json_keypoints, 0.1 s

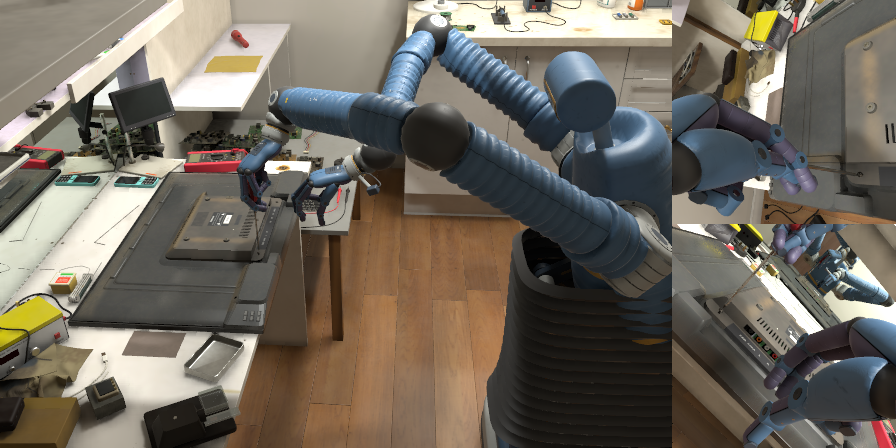R 767 -15 86, 34 5 -94, 93 13 34, 35, tips 15 17 144, 24 66 142, 7 66 142, -8 32 70. L 866 88 179, -13 14 -98, -77 -64 1, 0, tips 16 -50 142, 24 -36 140, 6 -46 142, -9 -36 58. Camera 533 1428 952, 10 -85 -52, -99 -10 -3
{"right": {"points": [725.8, -20.4, 199.2, 741.2, -18.4, 77.1, 791.9, -11.2, 95.8], "thumb": [15.2, 16.6, 144.4], "index": [23.6, 66.2, 142.3], "middle": [6.7, 66.0, 141.7], "ring": [-8.4, 31.6, 70.0]}, "left": {"points": [881.7, 70.8, 296.6, 858.2, 81.5, 179.0, 873.6, 94.4, 178.8], "thumb": [16.5, -50.1, 142.4], "index": [23.6, -36.3, 139.6], "middle": [6.1, -46.0, 142.3], "ring": [-8.8, -36.0, 57.6]}}

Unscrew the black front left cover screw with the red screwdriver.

{"right": {"points": [725.8, -20.4, 199.2, 741.2, -18.4, 77.1, 791.9, -11.3, 95.8], "thumb": [15.3, 16.7, 144.4], "middle": [6.6, 65.6, 141.9], "ring": [-8.3, 31.4, 69.8]}, "left": {"points": [882.4, 71.0, 296.8, 859.0, 81.8, 179.2, 874.3, 94.7, 179.0], "thumb": [16.4, -73.5, 134.4], "index": [17.8, -27.6, 134.7], "middle": [3.7, -23.2, 129.3], "ring": [-8.8, -35.8, 58.2]}}
